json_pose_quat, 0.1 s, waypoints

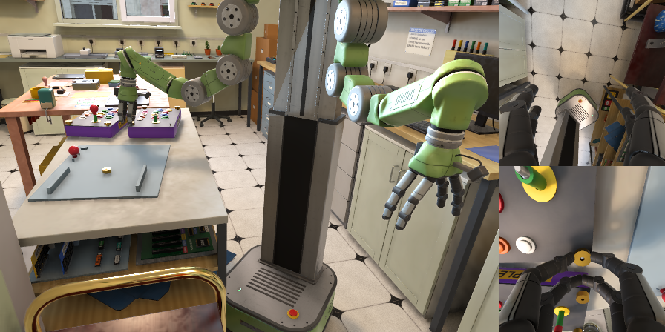R 186 -665 71, 8 -11 -99, 81 59 0, 18, tips 19 -15 145, 18 18 145, -18 4 141, -18 -5 140. L 417 462 139, 0 0 -100, 79 -62 0, 126, tips 18 74 147, 18 -74 147, -18 -74 147, -18 74 147. Base. Camera 1109 442 494, -80 -45 -41, -50 86 3
{"right": {"position": [0.186, -0.665, 0.071], "rotation": [0.062, 0.454, 0.888, -0.031], "gripper": 0.018, "thumb": [0.019, -0.015, 0.145], "index": [0.018, 0.018, 0.145], "middle": [-0.018, 0.004, 0.141], "ring": [-0.018, -0.005, 0.140]}, "left": {"position": [0.417, 0.462, 0.139], "rotation": [0.000, -0.899, -0.438, 0.001], "gripper": 0.126, "thumb": [0.018, 0.074, 0.147], "index": [0.018, -0.074, 0.147], "middle": [-0.018, -0.074, 0.147], "ring": [-0.018, 0.074, 0.147]}, "base": [0.000, 0.000, 0.000]}

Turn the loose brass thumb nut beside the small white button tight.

{"right": {"position": [0.181, -0.668, 0.073], "rotation": [0.055, 0.591, 0.804, -0.040], "gripper": 0.003, "thumb": [0.019, 0.024, 0.116], "index": [0.018, -0.036, 0.099], "middle": [-0.018, -0.037, 0.104], "ring": [-0.018, 0.036, 0.105]}, "left": {"position": [0.417, 0.462, 0.138], "rotation": [-0.002, -0.899, -0.438, 0.000]}, "base": [0.000, 0.000, 0.001]}
